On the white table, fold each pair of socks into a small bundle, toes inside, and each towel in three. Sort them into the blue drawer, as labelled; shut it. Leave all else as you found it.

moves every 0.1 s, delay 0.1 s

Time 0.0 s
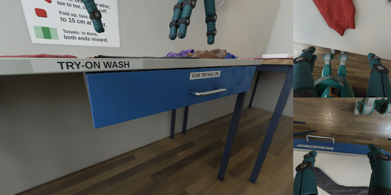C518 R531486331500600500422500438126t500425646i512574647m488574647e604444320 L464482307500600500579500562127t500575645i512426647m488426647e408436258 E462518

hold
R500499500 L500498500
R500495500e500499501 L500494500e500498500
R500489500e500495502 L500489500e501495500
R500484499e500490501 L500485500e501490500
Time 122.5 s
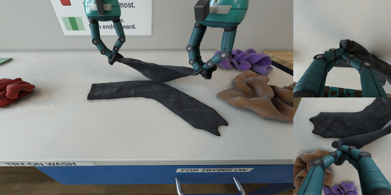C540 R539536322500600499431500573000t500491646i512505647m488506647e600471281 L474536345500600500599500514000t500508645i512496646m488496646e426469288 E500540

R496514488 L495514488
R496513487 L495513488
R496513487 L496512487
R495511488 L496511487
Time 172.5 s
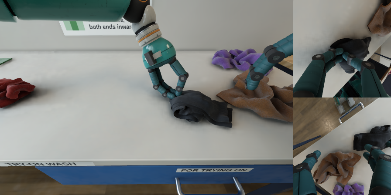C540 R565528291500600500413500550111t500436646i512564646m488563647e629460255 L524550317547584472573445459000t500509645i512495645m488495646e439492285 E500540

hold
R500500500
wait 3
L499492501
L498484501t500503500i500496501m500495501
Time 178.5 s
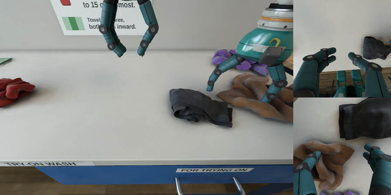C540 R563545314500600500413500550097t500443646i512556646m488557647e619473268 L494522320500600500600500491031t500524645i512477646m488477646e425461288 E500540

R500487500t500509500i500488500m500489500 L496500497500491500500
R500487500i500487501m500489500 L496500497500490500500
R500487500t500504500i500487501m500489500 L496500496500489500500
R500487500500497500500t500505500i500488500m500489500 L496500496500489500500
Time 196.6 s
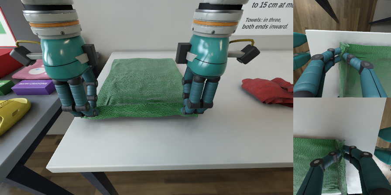C540 R527546301500600497502497400000t500491646i512507647m488509647e598478282 L472545298500600497499503600000t500508645i512492646m488492647e401472278 E500540

R501487510496500499500 L499487511496499500500
R500486512496500500500 L499486513496500500500
R500486514495500500500 L499486514495500500500
R500487516495500500500 L499487516495500500500t500476486
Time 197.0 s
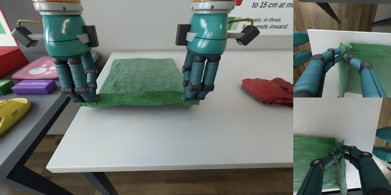C540 R527540306500600492501492400000t500491646i512507647m488509647e595475283 L472539303500600491499509600000t500508645i512492646m488492647e403469279 E500540

R500489519495500500500 L499489519494500500500
R500492521494500500500 L499492521493500501500
R501494523493500499500m500479489 L499495523493500501500
R500496524493500499500 L499497524494500500500
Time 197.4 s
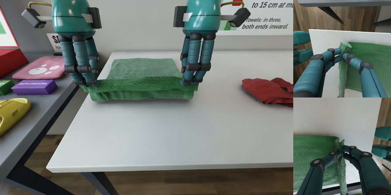C540 R527535314500599483501483401000t500491645i512507647m488509647e589473286 L472534311500598482498518598000t500508645i512492646m488492647e409468282 E500540

R500498524493500500500 L499499525493500500500
R500500524493500500500 L499500524493500500500
R500504523493500500500 L499504523493500500500
R500508522493500499500 L499508522494500501500
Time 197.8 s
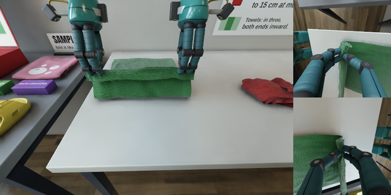C540 R527534324500596472501472404000t500491645i512507647m488509647e578474289 L472534321500596471499529596000t500508645i512492646m488492647e419470286 E500540

R500511520494500499500 L499511520494500501500
R500512519495500500500 L499512518494500500500
R500513516495500500500 L499513515495500500500
R500512513496500500500 L499512512497500501500
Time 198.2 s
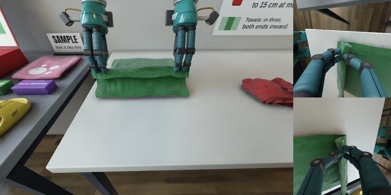C540 R527539333500593462501462407000t500491645i512507647m488509648e561476290 L471539330500592461499539592000t500508645i512492646m488492647e433474289 E500540

R500510510497500500500 L499510510498500501500
R501508507e449501492 L499509508498500500500
Re465500493 L499509507498500500500
L499507505498500500500
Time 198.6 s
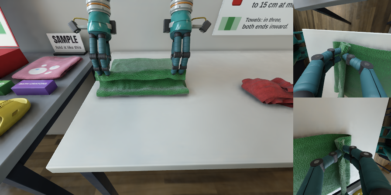C540 R527542336500591460502460409000t500491645i512507647m488509648e543477288 L471543333500591458499542591000t500508645i512492646m488492647e446477289 E500540

hold
L500501501
hold
hold
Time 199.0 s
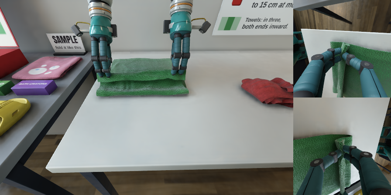C540 R527542336500592460502460408000t500491645i512507647m488509648e542477287 L471544334500590457499543590000t500508645i512492646m488492647e452478288 E500540

hold
R501500499e493500498
Re486501496 L499500499e491499501 B501500500
R500500498 L499500498e485499502
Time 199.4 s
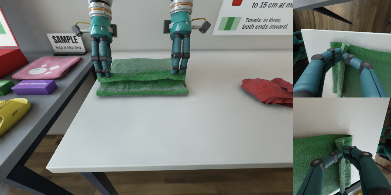C540 R527542336500592460501460408000t500491645i512507647m488509648e539477287 L471544334500591457499543591000t500508645i512492646m488492647e451478288 E500540

B502500500
L499500499
hold
hold
